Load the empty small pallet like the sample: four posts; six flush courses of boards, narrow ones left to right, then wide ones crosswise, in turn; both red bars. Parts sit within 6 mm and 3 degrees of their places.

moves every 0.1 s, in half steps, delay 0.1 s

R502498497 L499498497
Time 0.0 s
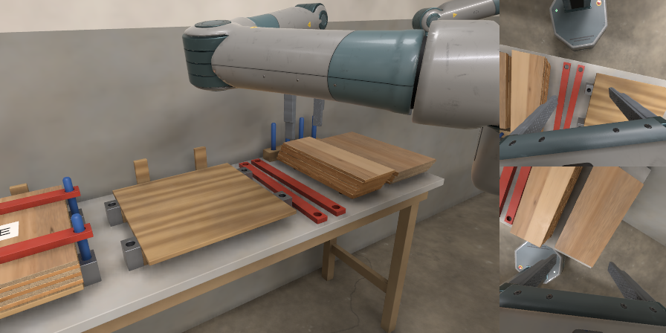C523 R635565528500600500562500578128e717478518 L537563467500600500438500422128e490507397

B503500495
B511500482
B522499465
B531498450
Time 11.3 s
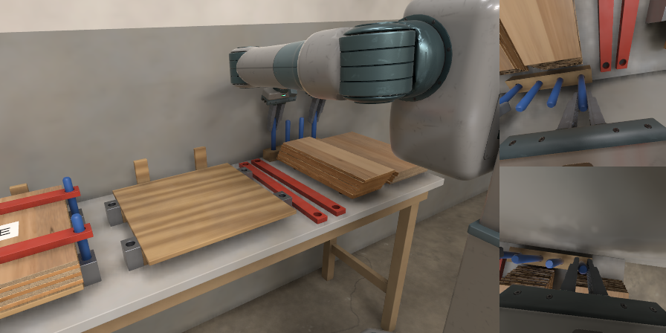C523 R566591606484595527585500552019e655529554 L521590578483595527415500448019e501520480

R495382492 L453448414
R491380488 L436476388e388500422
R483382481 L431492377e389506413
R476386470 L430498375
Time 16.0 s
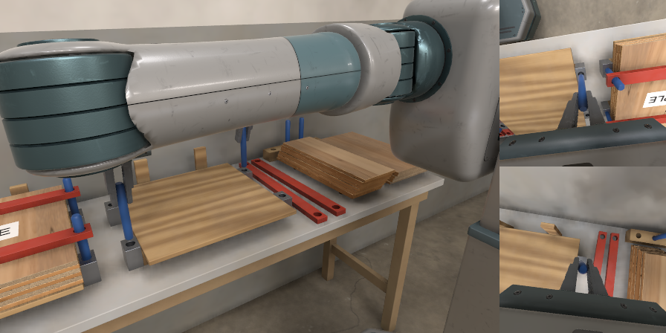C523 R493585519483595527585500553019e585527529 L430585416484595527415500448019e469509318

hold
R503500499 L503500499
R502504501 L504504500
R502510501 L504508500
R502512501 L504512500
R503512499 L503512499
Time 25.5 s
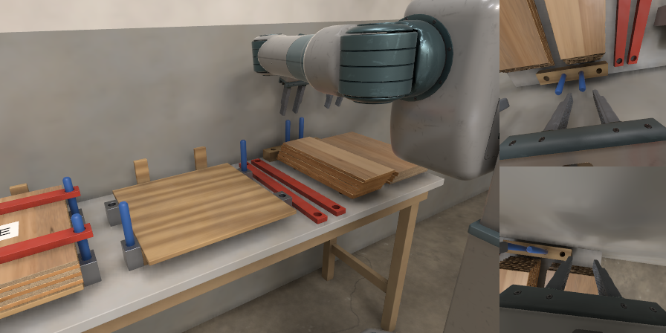C523 R587580611483595527585500552050e673522553 L538580585484595527415500448050e517515488

L496508502
L491522507
L490542508
L490560508
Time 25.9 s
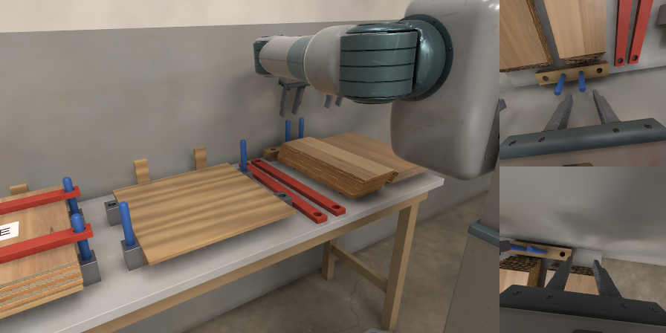C523 R587580611483595527585500552050e673522553 L537584587484595526415500448050e518517488

L495572504
L497572501
L499562497
L499546497
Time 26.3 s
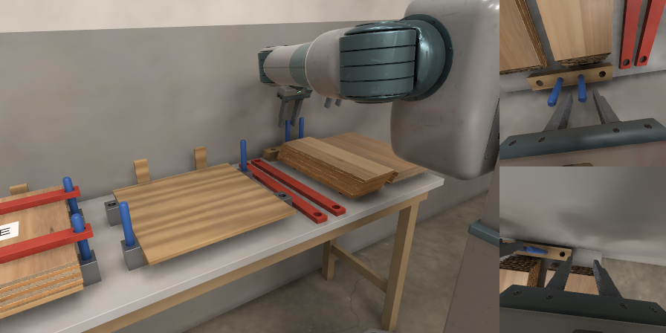C523 R587580611483595527585500552050e673522553 L536597588484595526415500448050e521524488

L498526496
L499510497
L500500496
L500498496500500500460
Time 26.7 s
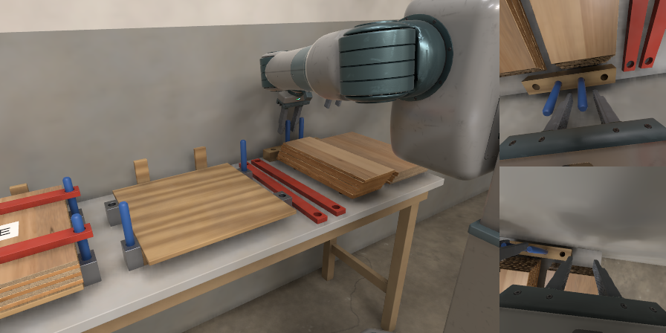C523 R587580611483595527585500552050e673522553 L536600588484595527415500448050e522526488

L500498496500500500460
L500498496500500500460
hold
L500494496
L500482496
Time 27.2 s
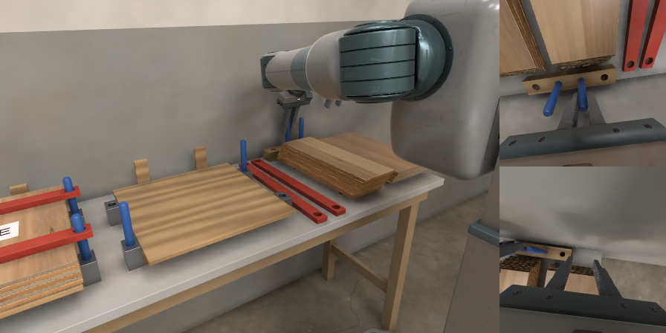C523 R587580611483595527585500552050e673522553 L536600588483595527415500448019e522526488

L499462495
L497430493
R499496495 L489410487502498501500
R487496490 L461418463500488500500e445466483
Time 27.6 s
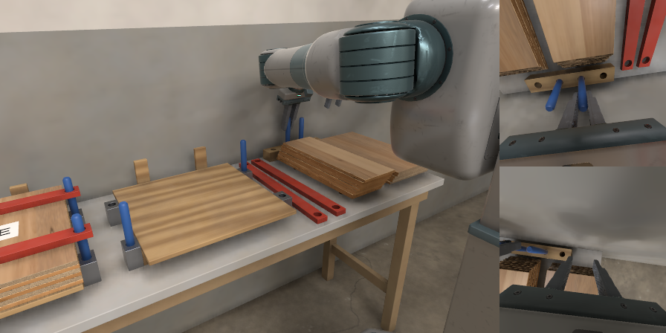C523 R587581611483595527585500552050e673522553 L536593588484595527415500448019e519521488

R471496483 L432446434500478500500
R444496469 L405476413501470498500
R420496459 L396490405501468498500
R401496448 L394498400498466499500
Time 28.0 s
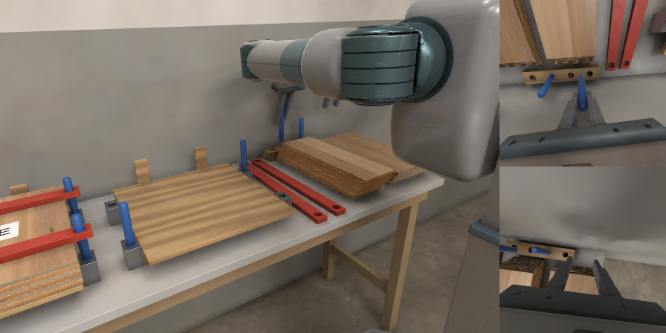C523 R581580608483595527585500552050e667522554 L525584577480595525422500437019e500518480

R392496443 L395498398498466499500
R394496444 L397500399498464499500
R402496449 L397500399498464499500
R422496458 L397500399498466499500
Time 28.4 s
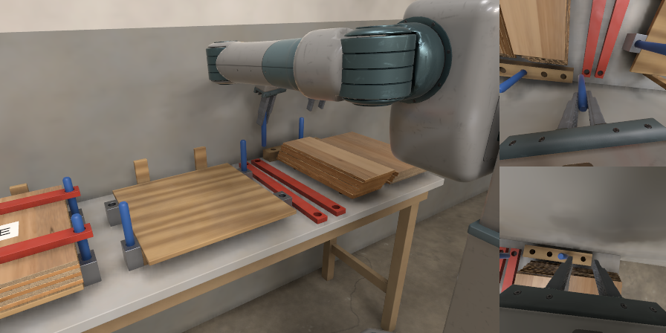C523 R562580599484595527586500552050e653523555 L507584560476595521437501423019e483518468

R444498469 L396500401497466501500e426512425
R471498483500500500500 L396500401497466501500e429510423
L398500402499466502500e436510424
L399500400500466500500
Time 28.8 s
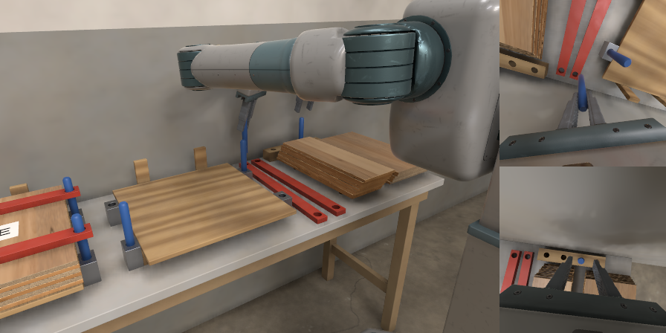C523 R553580595484595527586500552050e646522555 L488585543472595515454500411019e469519454

L399498400500466500500
R500498496 L399498400498466499500
L398498402498466499500
L399498403500466500500
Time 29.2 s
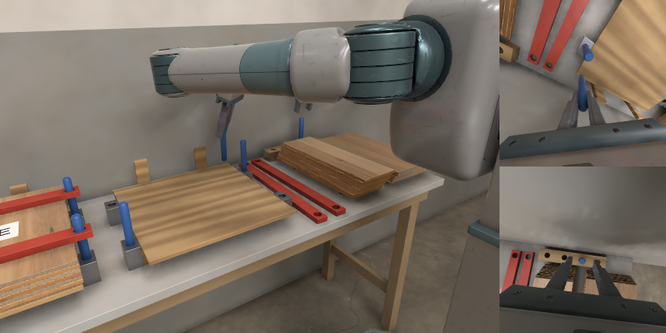C523 R553580594484595527586500552050e646522555 L470585526470595509473500404019e458519439

L399498403499466502500
L401498401499466502500
L401498401499466502500
L401498401500466500500
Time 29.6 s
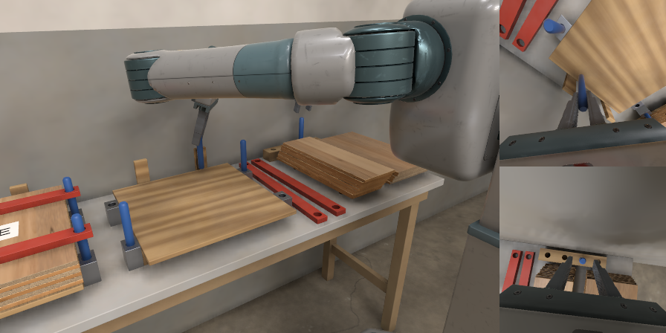C523 R553580594484595527586500552050e646522555 L452585509469595502493500400019e451519423

L402498402500466500500
L402498402500466500500
L402498402500466500500
L402498402499466502500
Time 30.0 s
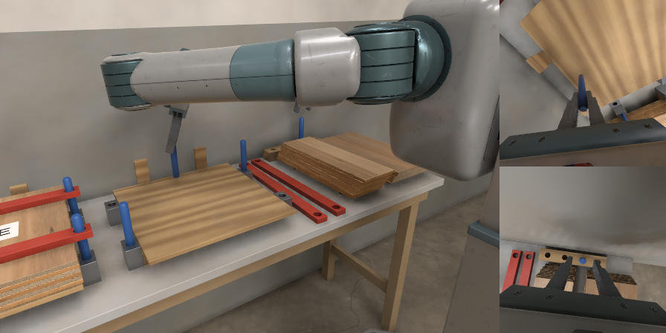C523 R553580594484595527586500552050e646522555 L435585492469595496514500401019e447519408

L402498402499466502500
L404498403499466502500
L403498405500466500500
L408498408500468500500
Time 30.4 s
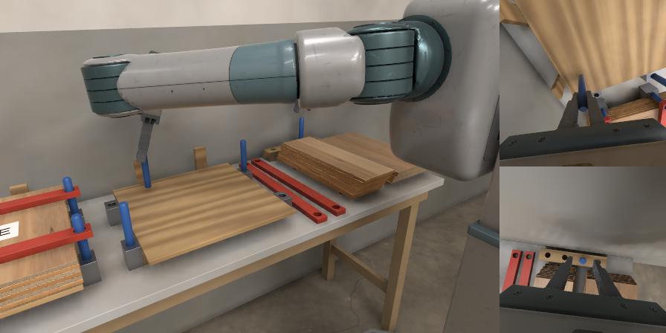C523 R553580594484595527586500552050e646522555 L417586475470595489534500406019e445518396

L416496415500470500500
L433496432499476502500
L453496454499484502500
L476496474
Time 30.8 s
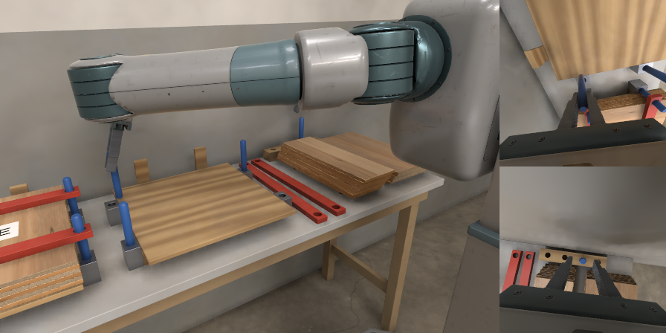C523 R553580594484595527586500552050e646522555 L402586461473595484550500413019e445518390

hold
hold
hold
L503496499
hold
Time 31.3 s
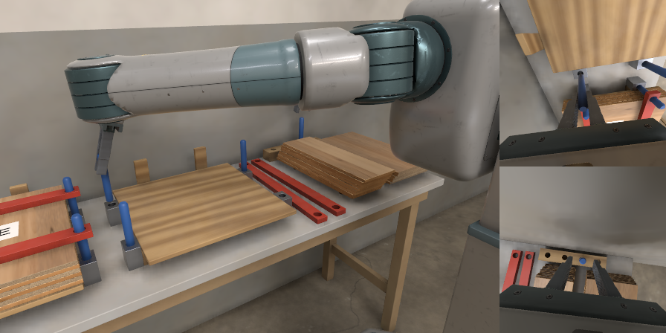C523 R553580594484595527586500552050e646522555 L400586459473595484552500414019e445518389

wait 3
R506498501 L506496501
hold
L506494501
hold
hold
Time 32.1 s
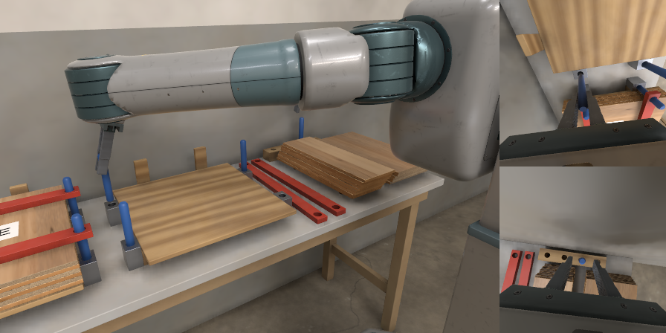C523 R553580594484595527586500552050e646522555 L400586459473595483551500414019e445518389

hold
R500510504
R496524511
R494544515
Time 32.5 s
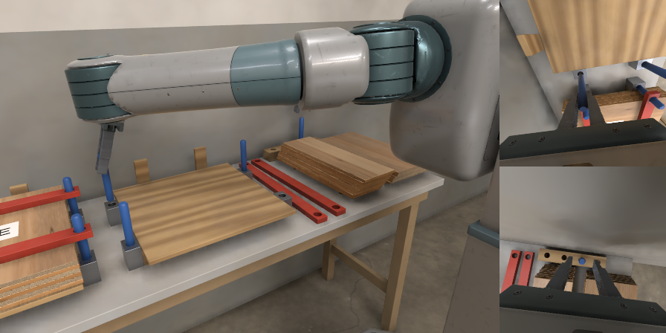C523 R553582595484595527586500552050e646523555 L401585459473595484551500414019e445518389

R492560514
R497572510
R500574504
R503562499 L503496499
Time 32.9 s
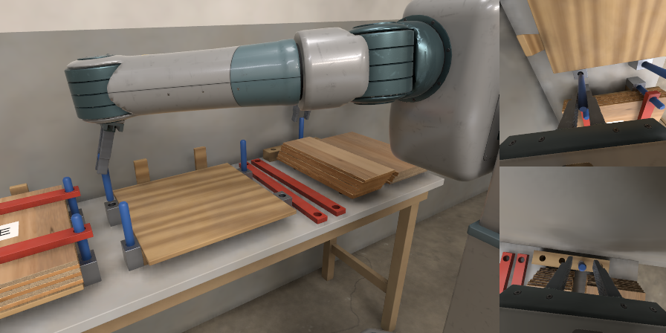C523 R551594597484595527586500552050e644529554 L400586460473595484551500414019e445518389

R504548498
R503526499
R503512499
hold
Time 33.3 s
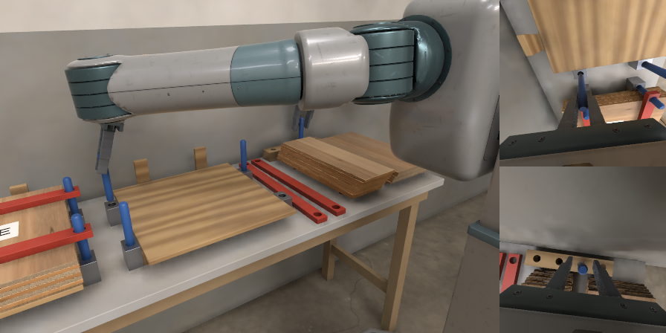C523 R551600597484595527586500552050e644532553 L400586460473595484551500414019e445518389

R501498498500500500460
R503498499500500500460
R503498499500500500470
hold
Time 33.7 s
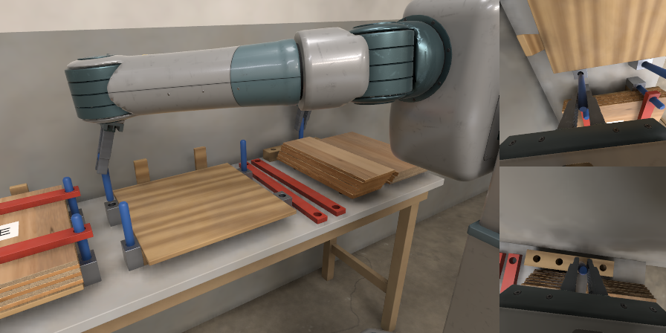C523 R551600597484595527586500552019e643532553 L400586460473595484551500414019e445518389

R503494499
R503482499
R503464499
R501436498
R501410494
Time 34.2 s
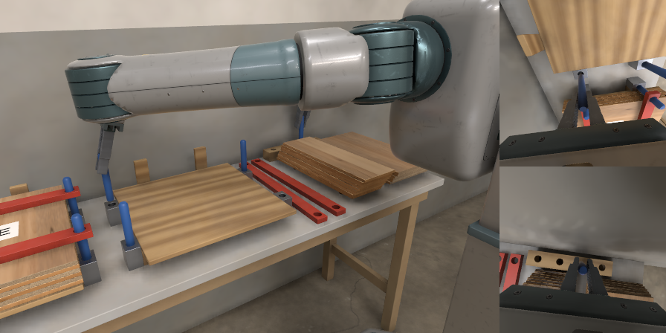C523 R551596597484595527586500552019e644530553 L400586460473595483551500414019e445518389

R499394483
R497394466
R489414436
R481438407
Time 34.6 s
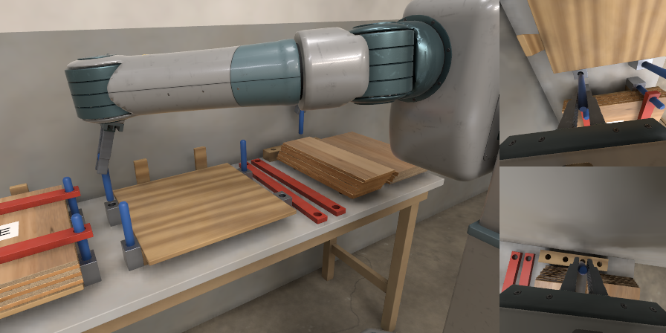C523 R550578592484595527586500552019e644521555 L400586460473595483551500414019e445518389

R475468385
R474484375e470508496
R473496373e468512495
R473498370e456516492
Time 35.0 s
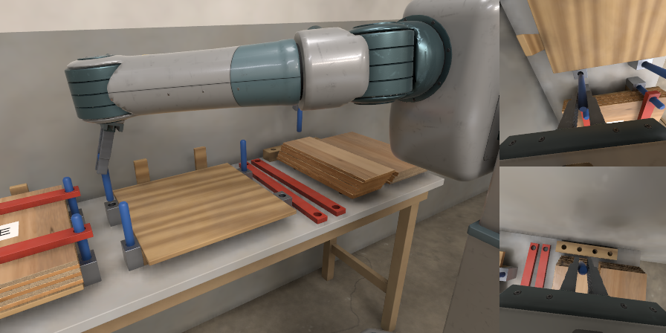C523 R545574571484595527586500552019e641520554 L400586460473595483552500414019e445518389

R473500370e450510491
R473500370
R474500371
R472498371
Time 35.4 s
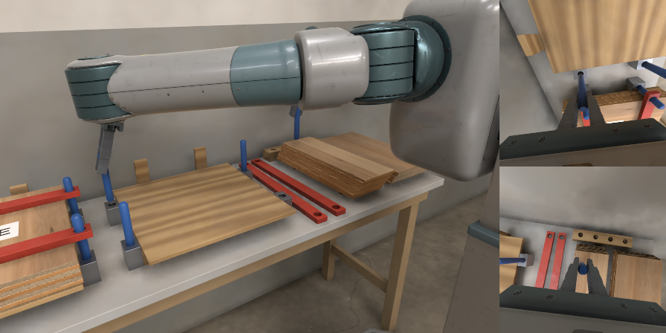C523 R540574549484595527586500552019e632522553 L400586460473595484551500414019e445518389

R473498373
R472498371
R474498371e419478475
R474498371e413474469
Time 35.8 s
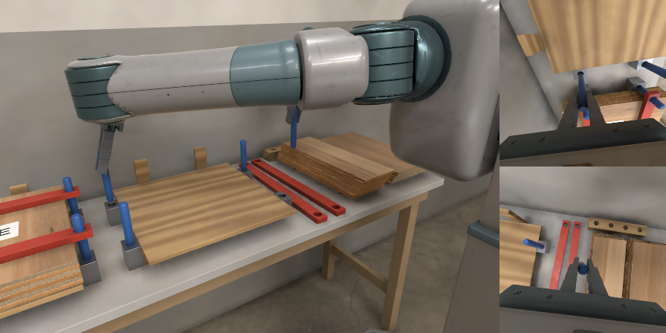C523 R535574526484595527586500552019e619521549 L400586460473595483551500414019e445518389

R473498373e411460466
R473500370e406464458
R473504373e408474455
R474506371e404472445 Le500504507
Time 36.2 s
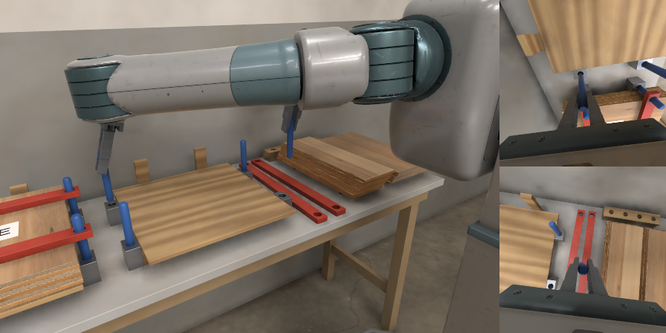C523 R529575504484595527586499552019e603515542 L400586460473595484551500414019e445518389

R473512373e405470441
R474516375e408482436
R476530383 Le499494509
R480538397
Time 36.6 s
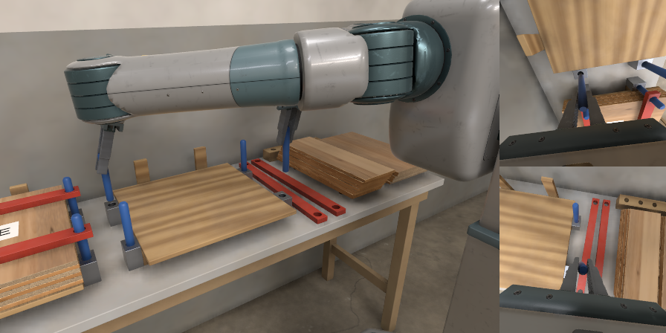C523 R524578482484595527586499552019e586512531 L400586459473595483551500414019e445518389

R486542429
R495538457
R500524481
R501510494
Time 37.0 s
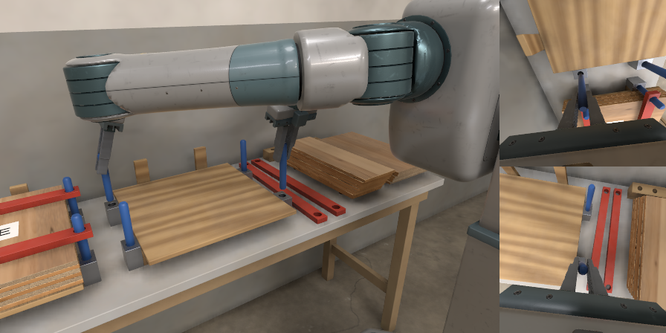C523 R522585472484595527586500552019e579516525 L400586460473595484551500414019e445517389

hold
hold
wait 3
R503500499 L504500500
R503504499 L503504502
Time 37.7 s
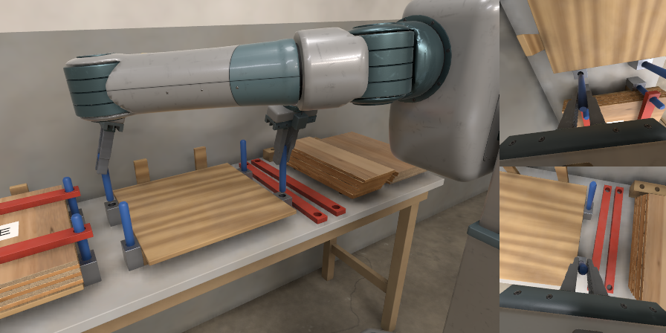C523 R522586472484595527586500552019e579517525 L400586460473595484552500414019e445517389

R504508498 L505508503
R502510497 L503508502
R502512497 L504510500
R503512499 L503510499
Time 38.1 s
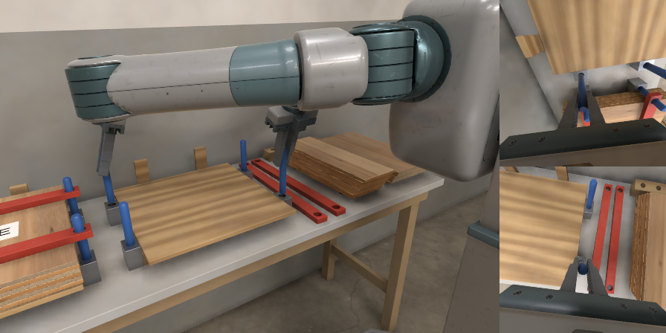C523 R522588472484595527586500552019e579518524 L401588460473595483551500414019e445518390

R503512499 L503510499
R503512499 L503510499
R503512499 L504510500
R503512499 L503510499
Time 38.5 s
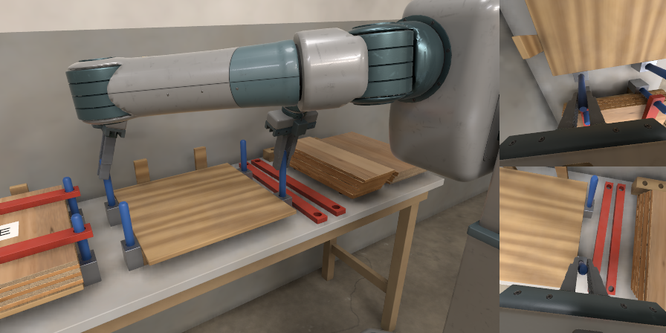C523 R522590472484595527586500552019e579519524 L401590460473595483552500414019e445519390

R504512498 L503510499
R504510498 L504510498
R504510498 L504510498
R503512499 L504510498
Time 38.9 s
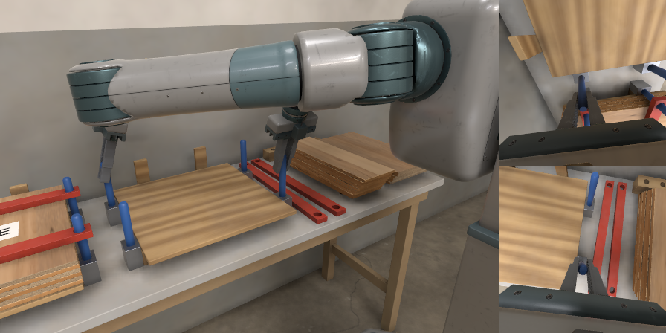C523 R522593472484595527586500552019e579521524 L401593460473595483551500414019e445520390

R503512499 L503510499
R503512499 L504510500
R503512499 L504510500
R504512498 L503510499
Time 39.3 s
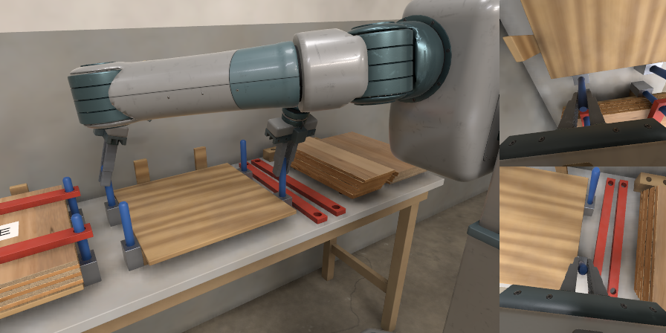C523 R522595472484595527586500552019e579522524 L401595460473595483552500414019e445521390

R504510498 L503510499
R504510498 L503510499
R503508499 L503508499
hold
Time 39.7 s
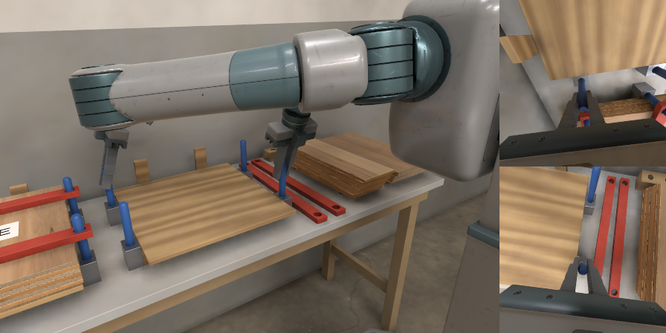C523 R522597472484595527586500552019e579524524 L401597460473595483552500414019e445522391

hold
R503500499500500500531 L503500499502498501531
hold
L503500499500500500500
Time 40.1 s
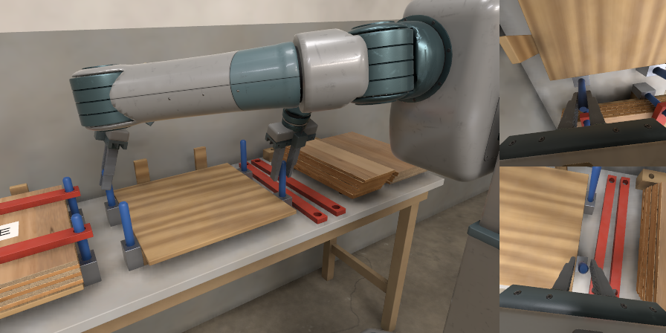C523 R522598472484595527586500552050e579524524 L401598460473595484552500415048e445522391

hold
R503496499 L503492499
R503482499 L503480499
R503462499 L503462499
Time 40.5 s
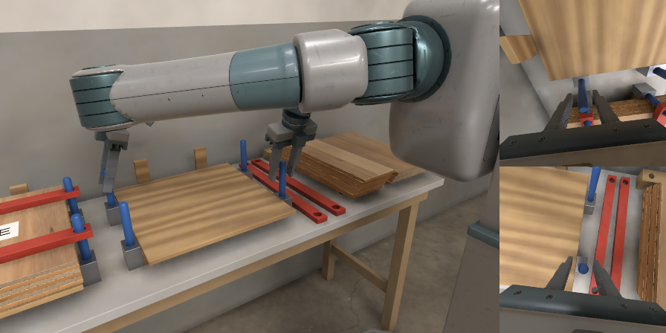C523 R522597472484595527586500552050e579524524 L401597460473595483552500414050e445522391

R503430499 L503432499
R504408505500500500540 L510408499500498500540
R511414537497500498540 L543410502501490498540
R518438576493500496540 L583432505502482497532
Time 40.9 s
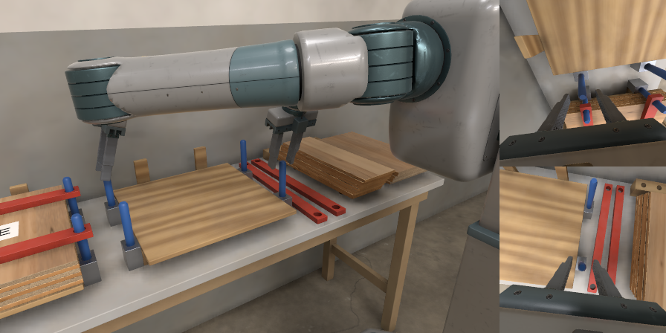C523 R522584474484595526585500552050e580515526 L402584460474595484553500415090e445517389

R524468612491500495540 L616464508502474497500
R528486626490500494540 L633484512503472495500
R529496631490500494540e599506568 L638496510503470495500
R529500631491500495522e597510560 L641500509503468495500
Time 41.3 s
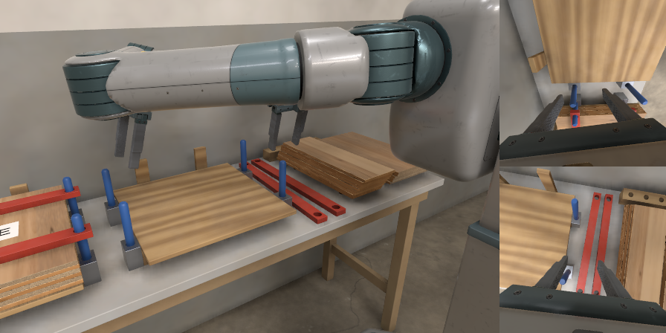C523 R526580494488597521585500552090e596513538 L423580462478596482566501425096e445517389

R530500630491500495500 L642500508503468495500
R530500630491500495500 L643500510504468493500e502508524
R529500631490500494500 L641500509506468494500e501494529
R529502631490500494500 L641500509506468494500e502484536
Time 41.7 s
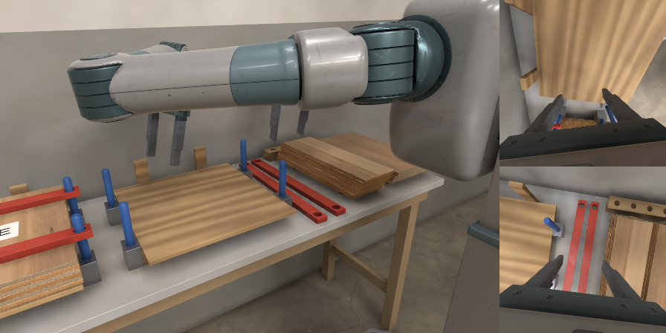C523 R531580517491599515585500552096e612513547 L448580464484597481579501439096e445517393

R527502630491500495500 L643500510506468494500e503492541
R528500629491500495500 L642500512506468494500e505500550
R530498630491500495500 L642500512506468494500
R530502630491500495500 L643502510505468496500
